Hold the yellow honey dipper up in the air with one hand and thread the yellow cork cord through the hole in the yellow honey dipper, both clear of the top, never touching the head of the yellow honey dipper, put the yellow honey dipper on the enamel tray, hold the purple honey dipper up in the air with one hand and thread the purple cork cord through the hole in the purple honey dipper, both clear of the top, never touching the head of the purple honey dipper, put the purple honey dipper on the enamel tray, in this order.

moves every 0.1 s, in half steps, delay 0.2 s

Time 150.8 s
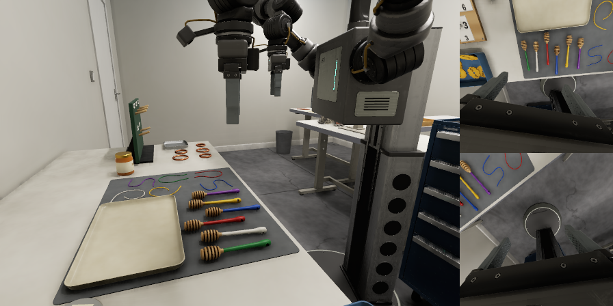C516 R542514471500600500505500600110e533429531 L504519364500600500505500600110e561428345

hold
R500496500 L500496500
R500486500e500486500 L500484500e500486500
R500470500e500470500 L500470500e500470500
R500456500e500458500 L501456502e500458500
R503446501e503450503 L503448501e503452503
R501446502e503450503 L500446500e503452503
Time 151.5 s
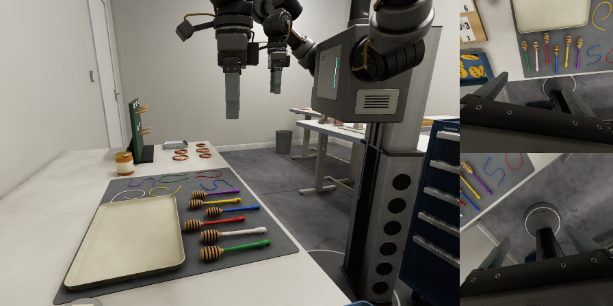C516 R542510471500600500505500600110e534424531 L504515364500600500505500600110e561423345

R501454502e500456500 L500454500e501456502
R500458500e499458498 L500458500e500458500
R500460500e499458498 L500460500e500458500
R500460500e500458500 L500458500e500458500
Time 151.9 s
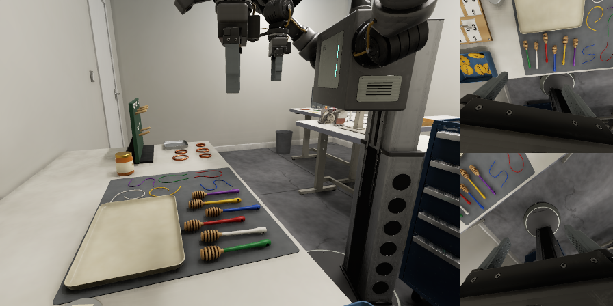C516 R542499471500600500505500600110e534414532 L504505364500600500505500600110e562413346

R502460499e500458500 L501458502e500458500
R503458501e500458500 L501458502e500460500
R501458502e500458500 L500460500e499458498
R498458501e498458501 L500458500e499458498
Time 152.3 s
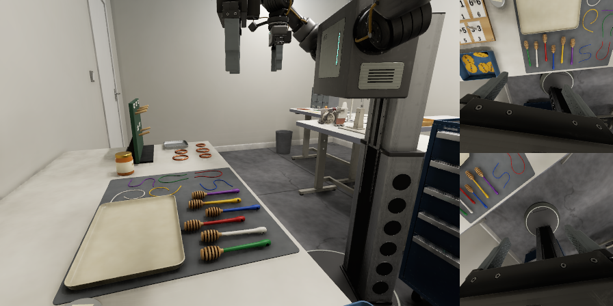C516 R542491471500600500505500600110e534405532 L504496364500600500505500600110e562405346

R500462500e497460499 L500462500e499458498
R500472500e494466496 L500470500e497464497
R500486500
hold
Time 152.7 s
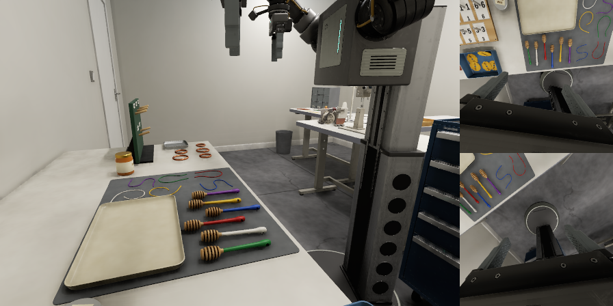C516 R542483471500600500505500600110e534397531 L504488364500600500505500600110e561396345

hold
R500498500
hold
hold
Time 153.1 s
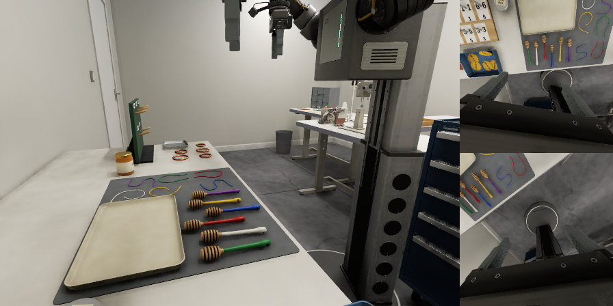C516 R542482471500600500505500600110e533397531 L504487364500600500505500600110e561396345

B503500503
B513500515
B527501532
L494504496 B540502547
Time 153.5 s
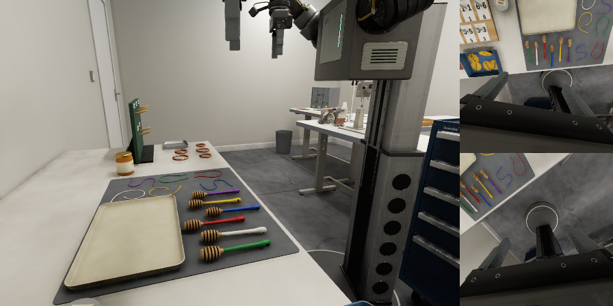C516 R542482471500600500504500600110e530397530 L504487364500600500504500600110e561396344

B550503558
B555503563
R496500495 B555503563
B551503560
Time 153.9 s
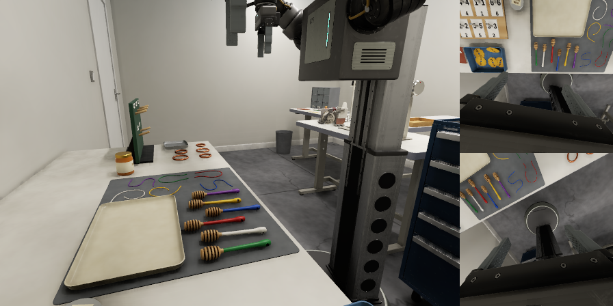C516 R524482458500600500489500599110e501397513 L504487346500600500489500599110e563396335

B542502550
B531501535
B516501518
hold
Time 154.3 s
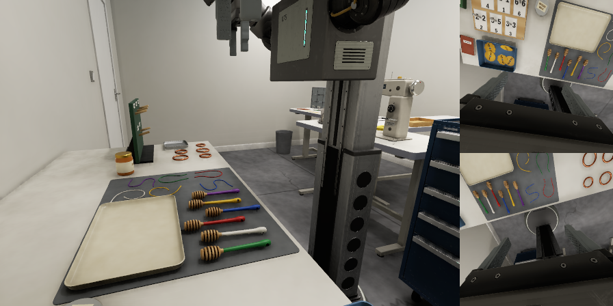C516 R506482440500600500473500596110e478397494 L505487327500600500472500596110e565396327

L504494509
R507498508
hold
hold
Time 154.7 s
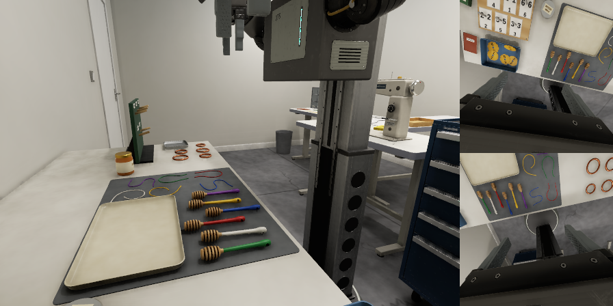C516 R505482439500600500471500596110e476396492 L505487326500600500471500596110e565396327

hold
hold
hold
hold
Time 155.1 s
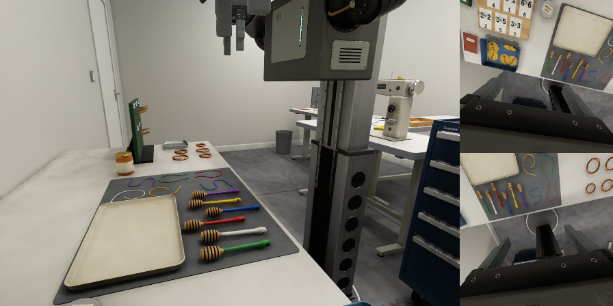C516 R504482438500600500471500596110e476397492 L505487325500600500471500596110e565396327

hold
B500500500
L496510501498500501500
L494530511494502500500
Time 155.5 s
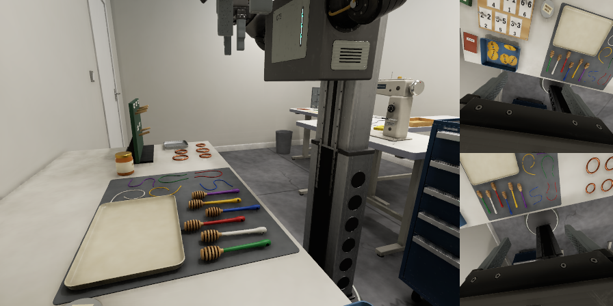C516 R505482439500600500471500596110e476397492 L505487326500600500471500596110e565396327

L490554525488504502500
L487576544486506508500e459514499
L486590563488506513500e452520499
L490598585494506517500e445526498
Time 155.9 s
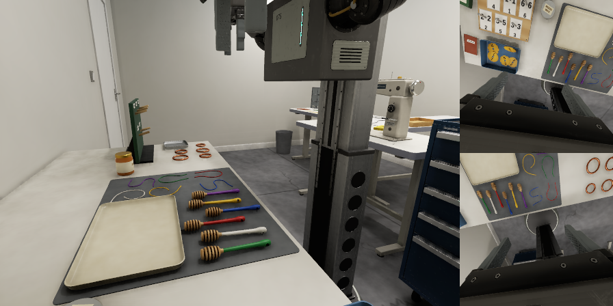C516 R505482439500600500471500596110e476396492 L504495329498600494472505596110e560398326

L499594603502504521500e443532496
L510580610511500522500e449534496
L520562606514496520500e457532495
L523542592515496516500e466530496
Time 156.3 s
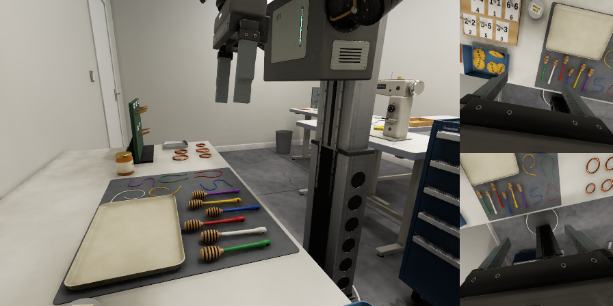C516 R505482439500600500471500596110e476396492 L503514347486599491475505597110e548404327

L519524566513496510500e479520495
L511512534508498505500e492512497
L505504513e500504496
L501500504503500501500e503502497
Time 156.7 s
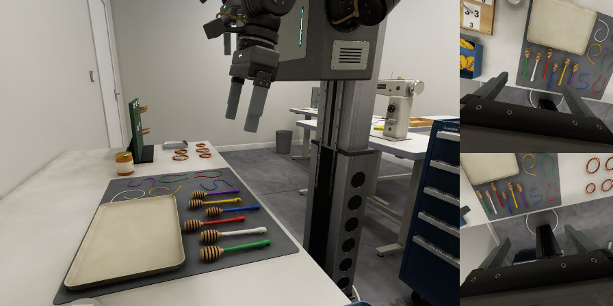C516 R505482439500600500471500596110e476397492 L507522363477597500472494596110e542408327

hold
hold
hold
L501500497
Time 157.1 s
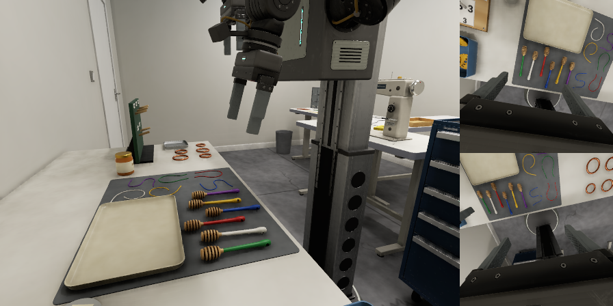C516 R505482439500600500471500596110e476396492 L507523364476597501472492596110e542408326

L501498491500496500500
L501494480498494501500
L504492471498490501500
L506488461499488503500e539492489
L507486452499484503500e549490488
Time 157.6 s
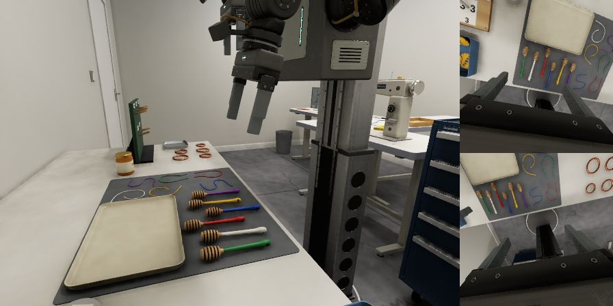C516 R505482439500600500471500596110e476396492 L507522361476597500469493595110e546408325

L511484444500482504500e557492487
L515486439500478504500
L520486434500476504500
L525488432501474504500e579506478
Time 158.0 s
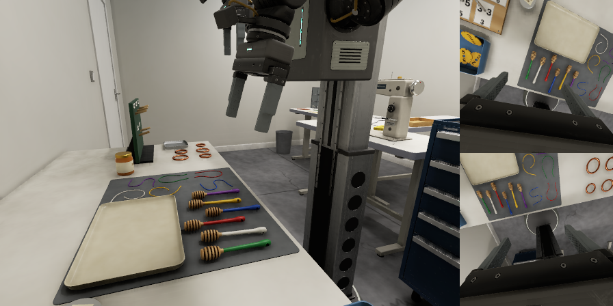C516 R505482439500600500471500596110e476397492 L509519351474597497458492590110e558406321

L530490433506472504500e586512479
L536496437508470505500e590520478
L538504444512470504500e590532478
L540512454515472505500e590544478
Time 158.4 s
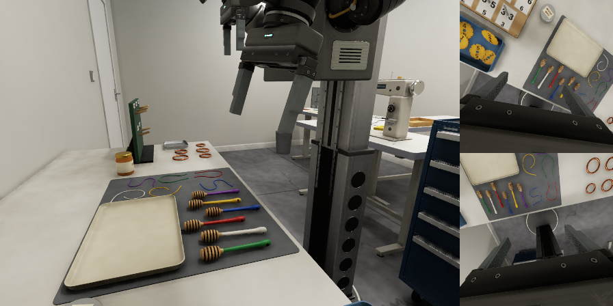C516 R505482439500600500471500596110e476397493 L514517337472596494442488580110e576409316

L538522464519472505500e588556479
L533530479524474506500e582568479
L527540492526478505500e572580481
L518546508529482504500e557590482
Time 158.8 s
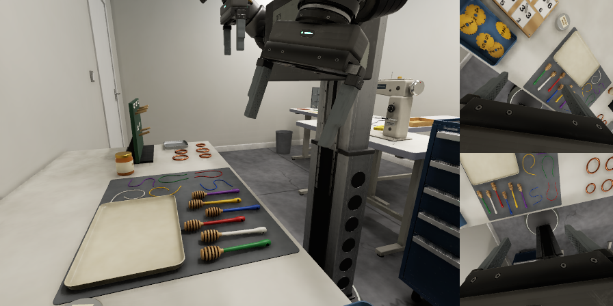C516 R505482439500600500471500596110e476397492 L522520328469595501427476564110e594421311

L509552522532486505500e547600484
L496554540534490506500e537606486
L483556556536496505500e518614486
L471554569536502505500e495610487
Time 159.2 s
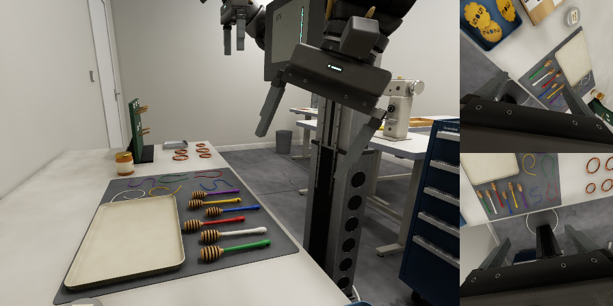C516 R505482439500600500471500596110e476397492 L525530330465592517422461548110e605441307

L461550582536508503500e479608489
L454542591534512504500e458600492
L448534597531516503500e445592496
L445524603529522504500e428580498
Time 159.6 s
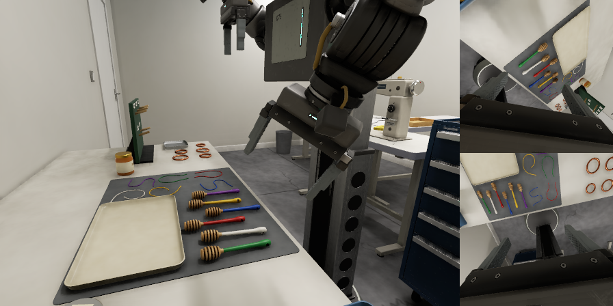C516 R505482439500600500471500596110e476396492 L519541345463583541424447538110e601463305

L446518605525526503500e415568501
L447510602520528503500e407554504
L453504595517530500500e400540507
L459498593513532499500e395528511
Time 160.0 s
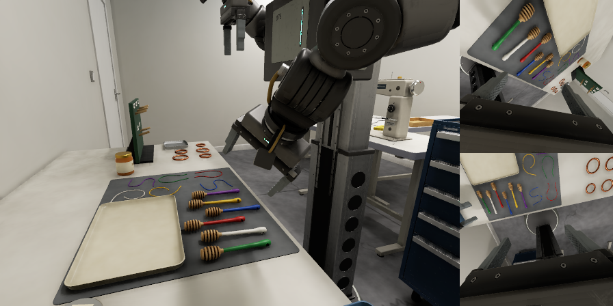C516 R505482439500600500471500596110e476396492 L508546366470572562431439538110e584478306

L463494583508532499500e395512513
L469494574504532500500e399500516
L473492564502532499500e402492519
L480492553497528499500e407478519
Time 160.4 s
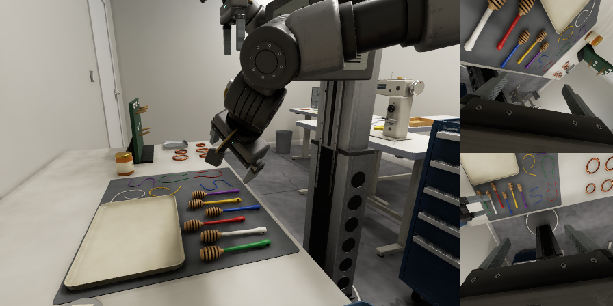C516 R505482439500600500471500596110e476397492 L500546385486567573441435548110e562481309

L482492543495526498500e414472521
L485492534493524498500e423470521
L486492525491522499500e431468522
L490492519491520499500e440466521
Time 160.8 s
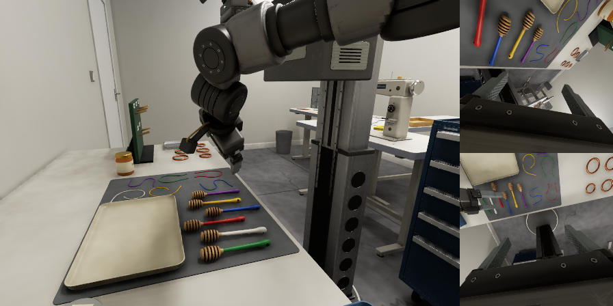C516 R505482439500600500471500596110e476397492 L496544395502568573451437560110e544476313

L492494514491518499500e448466520
L492496507491514499500e458472518
L493496505493512498500e463472516
L494496502493508498500
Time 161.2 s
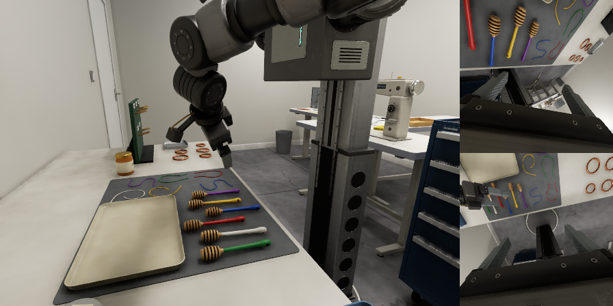C516 R505482439500600500471500596110e476397492 L494543399511572569459441569110e535471317

L496496501496506500500
hold
L500500500
hold
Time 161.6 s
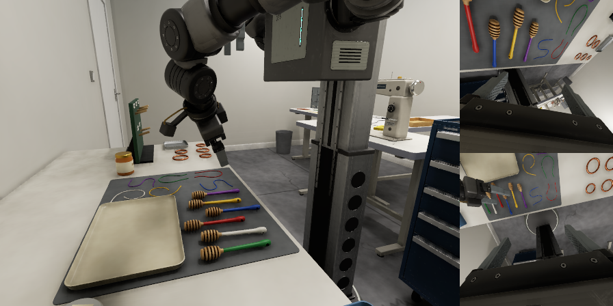C516 R505482439500600500471500596110e476397492 L493542399516575564464444575110e530467320

hold
hold
R496508500500514500460 L501502502497500499460
R490518497500532500460 L501506502497502499460
R485530495500550500460 L500508500496502500460
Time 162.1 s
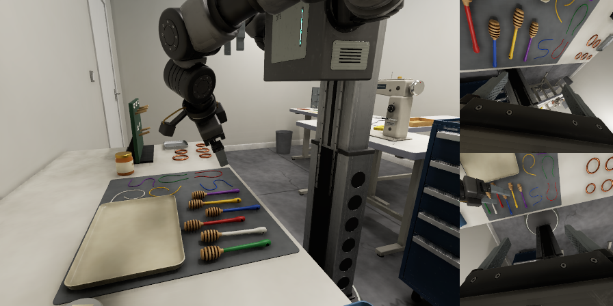C516 R505482439500600500474500597110e476397492 L493542399516575564464445575110e529467320

R480538493500564500460 L500510500496502500460
R476546492500578500460 L500510500495502498460
R473552491500588500460 L500512500497502497463
R473554491500592500500 L501514502495502498500
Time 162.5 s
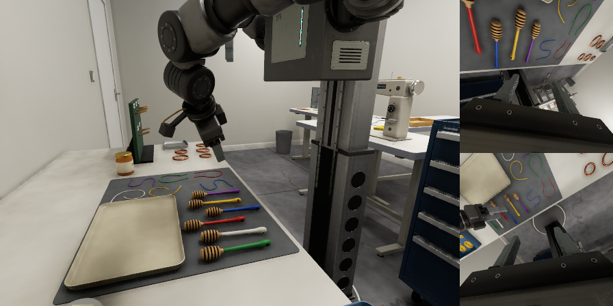C516 R501490437500600500518500598062e472403490 L493544399518577561464447577055e527467321

R472556489500594500500e486530486 L501516502495502498500
R473554491500592500500e493520488 L500516500495502498500
R473552491499592503500e489528489 L500516500493504498500
R472554489499594503500e480544488 L503518501493504498500
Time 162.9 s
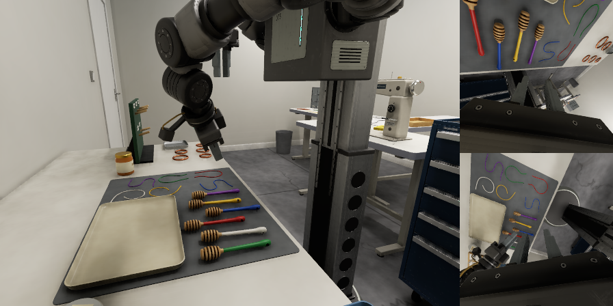C516 R495501435501600501575499566030e468411487 L493547399520579558464450579032e525468323

R472554489500594500500e479550489 L501520502492504497500
R470556490500594500500 L501522502492504497500
R471556492500594500500 L499522503490504497500
R473554491498594501500 L500522500490504497500
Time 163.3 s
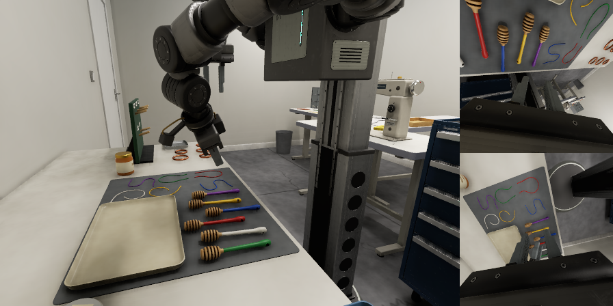C516 R489513433500600501600500505030e464421484 L493551400524581553466455583032e521469326

R473552491499594503500 L503524501490504495500
R473554491501594502500e492542490 L503526501490504495500e475500525
R474554489500592500500e498528488 L501526502490504495500
R472556489500594500500e493534494 L500526500490504497500
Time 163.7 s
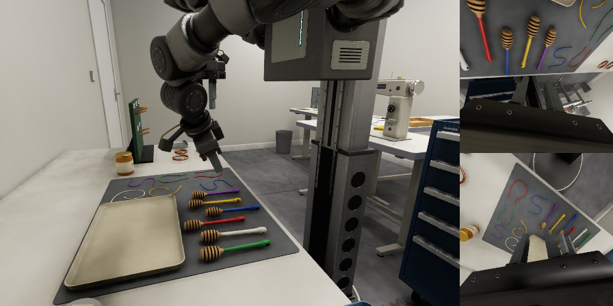C516 R483524431500600500581500441030e461432483 L494557400527584547468462587032e516470331

R472554489498592501500 L500526500490504497500
R473554491501594502500 L500526500490504497500
R471554492501594502500 L501522502490504497500
R472554489500594500500 L501522502490504497500
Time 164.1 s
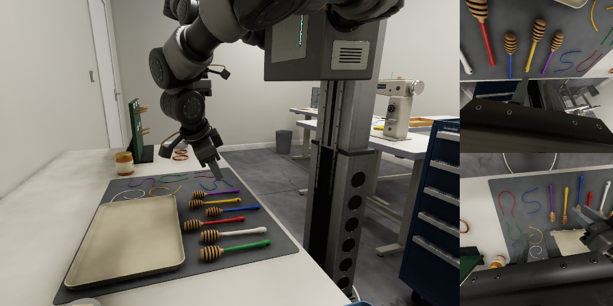C516 R477536429500600500526500403030e459441481 L493562400530586540469469590032e512471335

R472554489498594501500 L500520500492504497500
R473554491498594501500 L503520501492504497500
R473554491501592502500e502550493 L501518502492504497500
R473554491501592502500e505534485 L501516502493504498500
